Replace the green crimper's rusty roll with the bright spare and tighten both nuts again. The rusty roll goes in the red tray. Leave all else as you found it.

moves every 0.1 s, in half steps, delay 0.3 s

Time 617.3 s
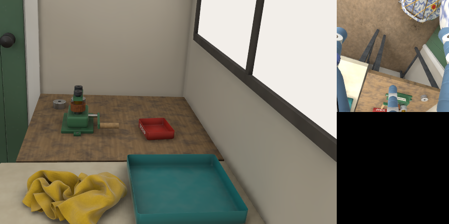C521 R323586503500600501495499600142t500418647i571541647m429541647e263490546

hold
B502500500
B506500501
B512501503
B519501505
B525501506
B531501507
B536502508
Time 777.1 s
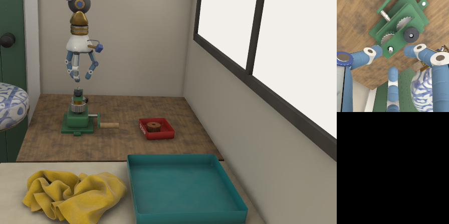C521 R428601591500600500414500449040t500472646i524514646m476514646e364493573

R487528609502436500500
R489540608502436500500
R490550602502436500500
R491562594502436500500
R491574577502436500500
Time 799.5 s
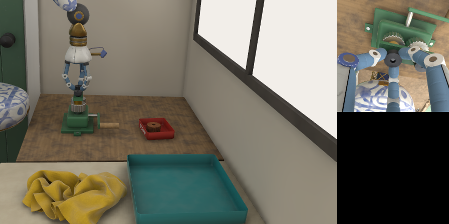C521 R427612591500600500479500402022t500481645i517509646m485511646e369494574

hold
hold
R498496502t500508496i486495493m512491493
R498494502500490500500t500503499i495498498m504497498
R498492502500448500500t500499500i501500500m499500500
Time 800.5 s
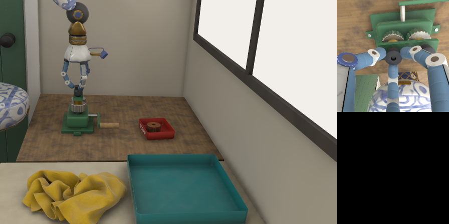C521 R427610591501600500469500405027t500479646i519512647m483511646e368494574

R500500498498374500500i502501500m497501500
R500500500498376500500t500499500
R500500500498376500500
R500500500500376500500t500498501i501501501m498500500
R500500498500376500500
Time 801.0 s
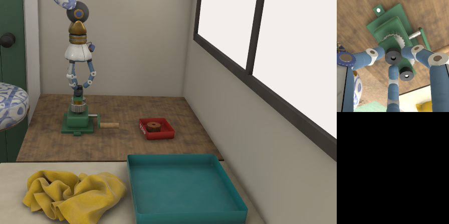C521 R427610591501600500573500431032t500476646i521512646m480513646e368494572

R500500498498376500500
R500500500498376500500
R500500500498376500500
R500500500498376500500
R500500500498376500500
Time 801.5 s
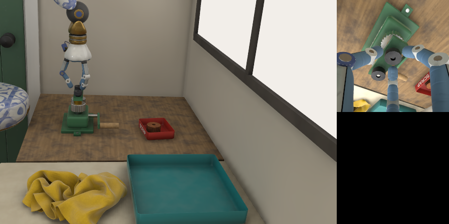C521 R427610591501600500594499535036t500474647i522513647m478513647e369493570

R500500500498376500500
R500498500498374500500
R500498500498376500500
R500500500498376500500
R500504500500376500500
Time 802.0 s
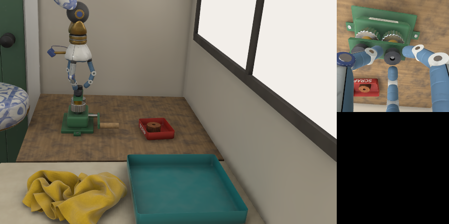C521 R427610591501600500520500598036t500474647i522513647m477513647e370493568

R500506500500376500500t500503500i497498500m502499500
R500506500498376500500t500506500i495497500m504498500
R500506500498384500500
R500504500500424500500t500506500i495497500m504498500
Rt500501500i499499500m504497500
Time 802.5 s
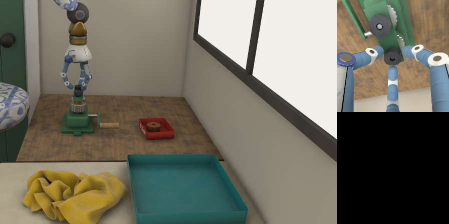C521 R427611591500600501414500552033t500476647i521512647m478512647e371494567

Rm504497500
R500500502500508500500t500503499i497498499m501500500
R500500500500550500500t500509497i490494496m506497497
R500500500500596500500t500513494i485491492m511493493
R498500500500618500500t500513495i484491492m512491493
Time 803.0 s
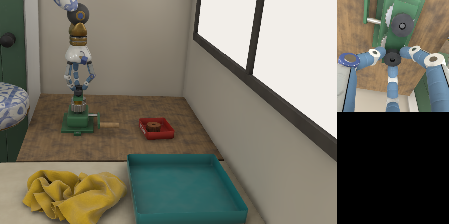C521 R427611591500600501400500510026t500479647i518511648m483510647e372494566

R500500500502624500500t500514494i483491491m513491493
R500500500502624500500t500515493i482490490m515490491
R500500500502624500500i481489490m515489491
R500500500502624500500t500515493
R500500500502626500500
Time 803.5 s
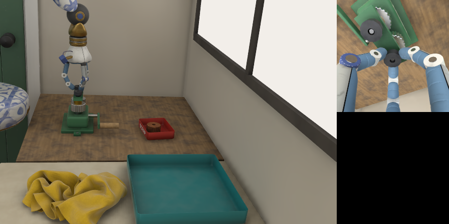C521 R427612591500600500446500584022t500481647i517510647m484510646e371494567

R500500500502624502500
R500500500502624502500
R498500500500624500500
R498500500500624500500
R498500500502624500500
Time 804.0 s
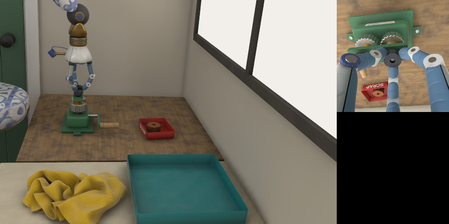C521 R427612591500600501552500585022t500481647i516510647m484510646e371494569

R498500500502624500500
R498500500502624500500
R498500500502624500500i481489489m515487490
R498500500502624500500
R498500500500624500500
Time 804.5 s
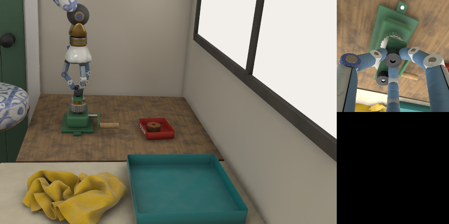C521 R427612591500600500600500502022t500482647i516510647m484510646e370494571

R498500500500624500500
R498500500502624500500e494502515
R498500502502624500500
R498500502502624500500
R498500500500626500500
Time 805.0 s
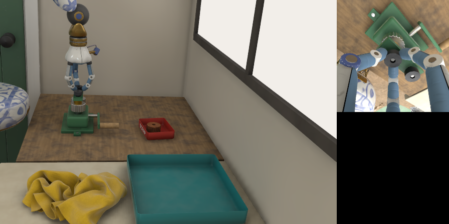C521 R427612591500600500545500411022t500482647i516511647m484510646e369494573

R498500502500616502500
R498500502500574502500
R498500500500530500500
hold
hold
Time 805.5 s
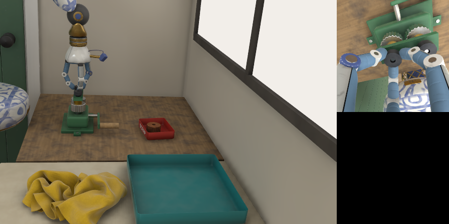C521 R427612591500600500435500424022t500481647i516511647m484510646e368494577

R500496502t500511495i486491492m511491494
R498494502500490500500t500504498i495497498m504497498
R498494502500448500500t500499500i500501500m499500500
R500492502500404500500t500499500i500501500m499501500
R500492500500380500500t500499500i501500500m499501500
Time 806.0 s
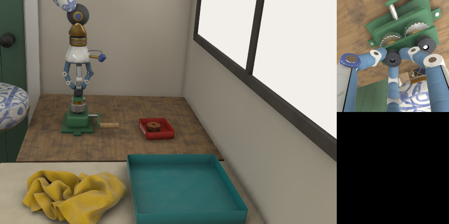C521 R427612591500600500430500429022t500481647i516510647m484510646e368494577

R500494500500374500500t500498499i501500499m498501499
R500496500498374500500t500495500i505502499m495503500
R500498500498376500500i505502499
R500498500500376500500t500497500i504501499m497501501
R500500498500376500500i501500500
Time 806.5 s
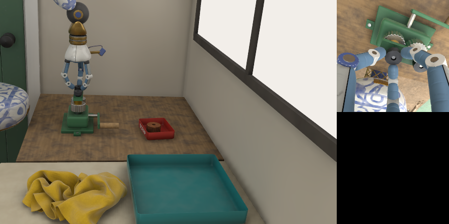C521 R427610591500600500502500400028t500478647i519512648m482511646e368494574

R500500500498376500500i500499500
R500500500498376500500
R500500500498376500500
R500500500500376500500
R500500500500376500500
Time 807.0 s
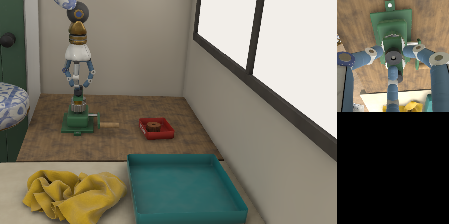C521 R427610591500600500591500458037t500474647i523514647m478513647e369494572

R500500500498376500500
R500500500498378500500
R500498500498376500500
R500498498498378500500
R500500500498376500500
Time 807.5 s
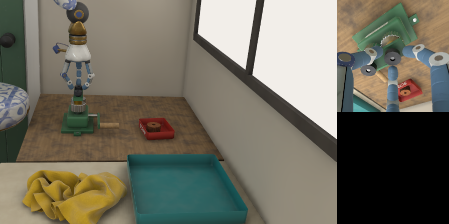C521 R427610591501600500570500572036t500474647i523513647m478513647e369494570

R500500500498376500500
R500500500500376500500
R500502500500376500500
R500506500498376500500t500503500i498499500m503499500
R500508500498378500500t500505500i496498500m505498500
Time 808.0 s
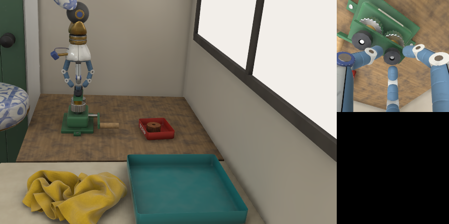C521 R427610591500600500467500594036t500474647i523513647m478513647e370494568

R500508498498386500500t500505500i496498500m505497500
R500504498500426500500t500505500i496497500m504497500
R500500500500470500500t500499500i496497500m505497500
Ri496497500m501500500
R500500500500508500500t500502499i499500499m502499499
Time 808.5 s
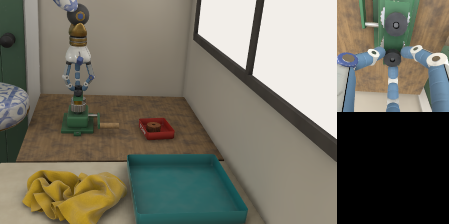C521 R427612591500600500401500517028t500478647i519511647m482511647e372494567

R500500500500550500500t500508497i492496496m509495495
R500500500502596500500t500513495i486493493m515492492
R500500500502620500500i486493493m515491492
R500500500500624500500t500512495i485492492m515490492
R498500500500624500500t500514494i483491491m517489490
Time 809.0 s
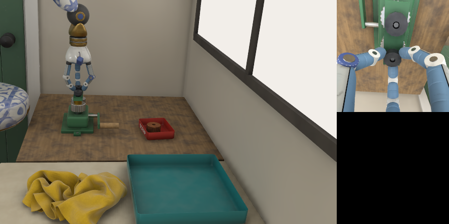C521 R427612591500600500406500534024t500479646i517509646m483510647e372494567

R498500500502624500500m518489490
R498500500502624500500
R498500500502624500500m518490490
R498500500502624500500
R498500500502624502500
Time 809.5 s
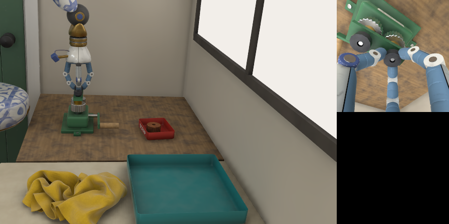C521 R427612591501600500489500599022t500480646i516509646m483509646e371494569

R498500500502624502500
R498500502502624500500
R498500502502624500500
R498500502502624500500e494500515
R498500502502624500500
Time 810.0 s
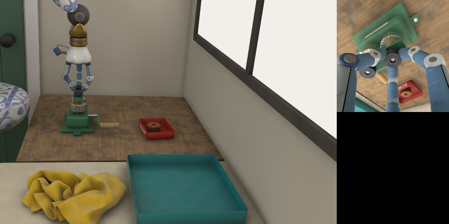C521 R427612591500600500585500553022t500481646i516509646m484510646e371494571

R498500502500624500500
R500500502502624500500
R500500502502624500500
R500500502502624500500
R500500502500624500500
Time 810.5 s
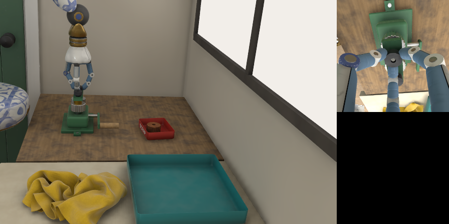C521 R427612591500600500585500448022t500481646i517510646m484510646e370494574

R500500502500624500500
R500500502502624500500
R500500500502624500500
R500500500502616500500
R500500500500574500500t500509496i486496494m510491494
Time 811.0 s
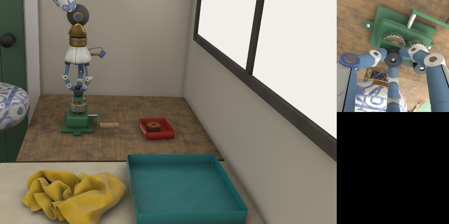C521 R427612591500600500491500400022t500481646i517509646m485510646e369494576

R500500500500530500500t500510496i484497493m509489494
R502500498t500512495i480496491m510488493
Rt500513494i477495489m511486492
R500500498500508500500t500514493i477495489m513486491
R500500498500550500500i477496489
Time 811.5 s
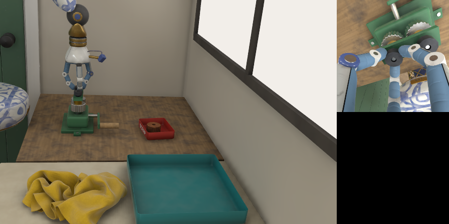C521 R427612591500600500431500428023t500481646i520507647m487512646e368494578

R500500498500586500500i478497490m513485491
R498498500500568500500
R498498502500530500500t501513494i478502491m511481491
Rt501513494i477504491m510480491
Rt501513494i476505491m510479491
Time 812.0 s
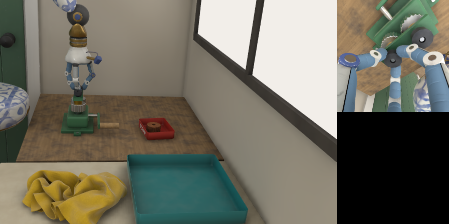C521 R427612591500600500409500459021t500482646i518504645m487514646e368495579

Rt501510496i482500493m510486493
Rt500503498i494500498m503495498
Rt500499500i501500500m499500500
Rt500499500i501501500m498500500
Rt500499500i501502500m498501500
Rt500498500i501503500m498501500
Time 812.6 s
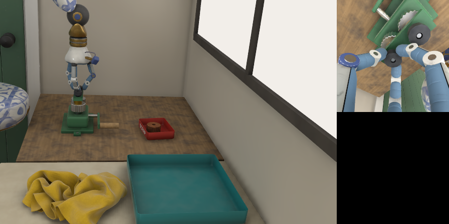C521 R427612591500600500407500464023t500481646i520503646m488514646e368495580

Rt500496500i502505500m494502500
Rt500495500i502506500m493500500
Rt500497500i501507500m494498500
Ri500505500
R500496498
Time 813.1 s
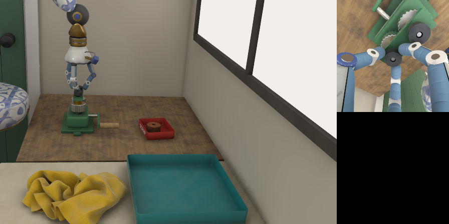C521 R427612591500600500407500464031t500476646i523507646m483516646e367495580

R500476498m499499500
R500450500500498500500t500496500i502502500m496501500
R498430498500482500500t500491500i507505500m491504500
R495420493500464500500t500489500i509506500m490505500
R489412489500456500500
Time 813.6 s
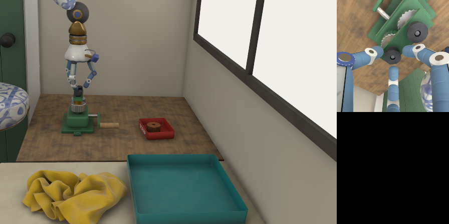C521 R427609591500600500407500464036t500474646i523513646m478513646e366494578

R484410480498454502500
R477428469498454502500
R472452464500454502500
R473482469500454502500
R482504478498458500500
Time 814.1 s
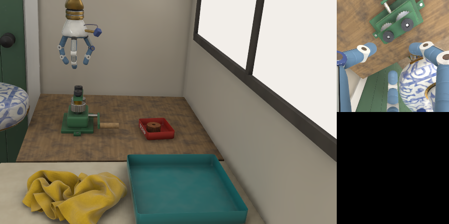C521 R424587588501600500424501436058t500463646i532519646m468518646e356491564

R493510489498474500500
R496504498500490502500
hold
R500500500500500500500
hold
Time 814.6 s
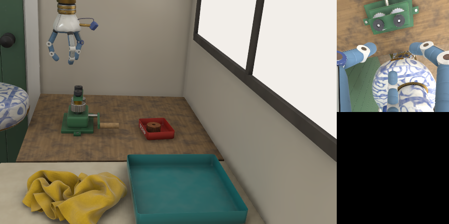C521 R420584582501600500448500414059t500463646i532519646m468519646e349490555

hold
hold
hold
hold
hold
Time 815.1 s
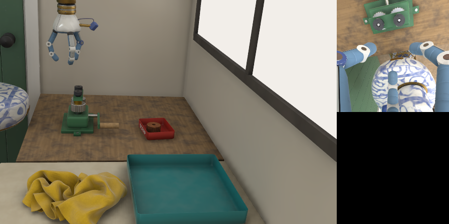C521 R420585582500600500449500414059t500463646i532519646m468519646e349490555

hold
hold
hold
hold
hold
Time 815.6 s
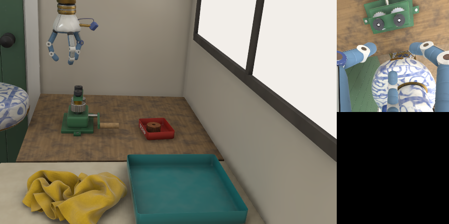C521 R420585582500600500449500414059t500463646i532519646m468519646e349490555

done
